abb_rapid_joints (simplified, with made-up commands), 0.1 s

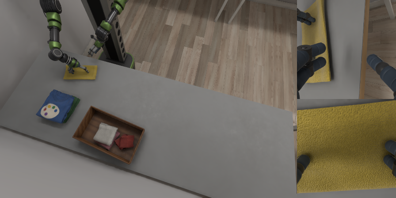R joints -22 9 68 41 -76 85, 454 4 802, 1 0 -100, 28 -96 1, 109, tips 0 -63 145, 12 62 146, -12 62 147. L joints -16 -34 108 26 -74 -12, 274 65 847, 53 -53 -67, -78 0 -62, 59, tips 0 39 145, 12 -38 147, -12 -38 147. Torso joints 762. Base. Camera 887 732 1835, -33 -9 -94, -28 96 1
T_ROB_R: MoveAbsJ [-22.0,9.1,67.7,40.9,-75.7,85.4], v10, fine, tool0;
T_ROB_R: g_MoveTo 108.6;
T_ROB_R: Set_thumb [0.0,-63.3,144.9];
T_ROB_R: Set_index [11.5,62.3,146.4];
T_ROB_R: Set_middle [-11.5,62.4,146.8];
T_ROB_L: MoveAbsJ [-16.3,-34.3,107.7,25.6,-74.1,-11.5], v10, fine, tool0;
T_ROB_L: g_MoveTo 59.4;
T_ROB_L: Set_thumb [0.0,38.9,145.3];
T_ROB_L: Set_index [11.5,-37.8,146.7];
T_ROB_L: Set_middle [-11.5,-37.5,146.7];
Set_torso [762.4];
Set_base [0.0,0.0,0.0];

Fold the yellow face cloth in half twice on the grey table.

T_ROB_R: MoveAbsJ [-21.8,10.7,65.3,40.9,-80.2,79.8], v100, fine, tool0;
T_ROB_R: g_MoveTo 108.2;
T_ROB_R: Set_index [11.5,61.9,146.6];
T_ROB_R: Set_middle [-11.5,62.1,146.7];
T_ROB_L: MoveAbsJ [-16.2,-34.3,107.8,25.6,-74.1,-11.6], v10, fine, tool0;
T_ROB_L: g_MoveTo 59.9;
T_ROB_L: Set_thumb [0.0,39.1,145.4];
T_ROB_L: Set_index [11.5,-38.1,146.8];
T_ROB_L: Set_middle [-11.5,-37.9,146.8];
Set_base [-0.1,0.0,0.0];
